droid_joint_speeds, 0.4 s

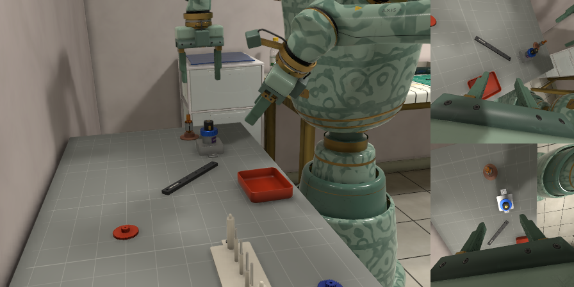R joints 107 17 -100 103 -114 97 -27, 437 -22 200, 0 0 -100, -99 13 0, 73. L joints 39 79 -42 129 107 -59 17, 413 240 176, 27 -57 -78, -67 -69 28, 56. Torso joints 288. Base. Camera 778 968 399, -33 -88 -34, -93 36 -3

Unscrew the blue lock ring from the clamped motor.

[-0.36, 0.01, 0.16, 0.04, -0.40, 0.17, 1.88, 0.43, -0.32, -0.24, 0.17, -0.33, 0.81, 0.27, -1.77, 0.56, 0.002, 0.000, 0.000, 0.000]
